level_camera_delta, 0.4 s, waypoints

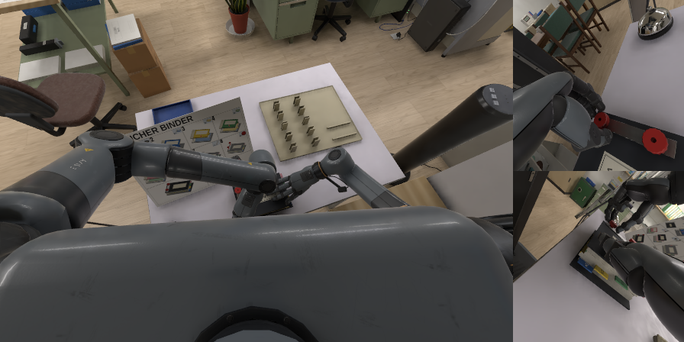R 138 773 227, -24 97 -4, -92 -25 -31, 27, tips 58 103 74, 33 142 98, 6 153 102, -22 145 97. L -45 714 141, -1 100 0, 41 0 91, 30, tips 17 -24 124, 26 -70 125, 6 -70 125, -13 -40 66. Base. Head -4 68. Camera 1500, 0 93 38, 100 0 0

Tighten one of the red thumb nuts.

R504511499501500492485t500500500i499499498m500478517r500500500 L498500501500391500499t500500500i500500500m500500500r500500500 B500500500
